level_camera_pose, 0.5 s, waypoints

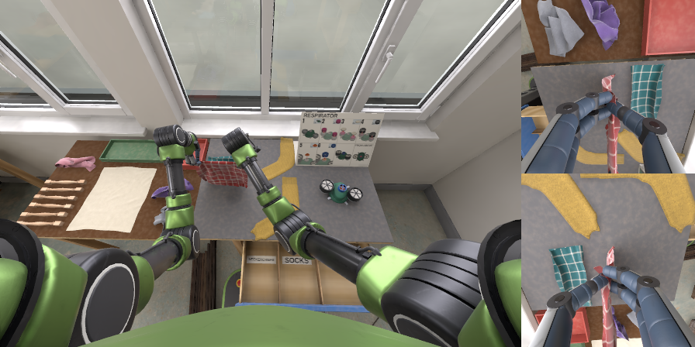R -82 691 490, 0 100 -2, 1 -2 -100, 0, tips 0 -8 143, 12 1 145, -12 2 146. L -288 676 497, 0 100 -2, 17 2 99, 0, tips 0 7 144, 12 -3 146, -12 -2 146. Base. Head 0 57. Camera 1651, 0 84 54, 100 0 0
R479673373500600498501498400000t500500500i500500500m500500500 L428669374500600498517502599000t500500500i500500500m500500500 B500500500 E500500

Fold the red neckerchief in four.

R479681362500600500501500400000t500522487i500485491m500482490 L428678363500600500517500599000t500476485i500519489m500519489 B501501500
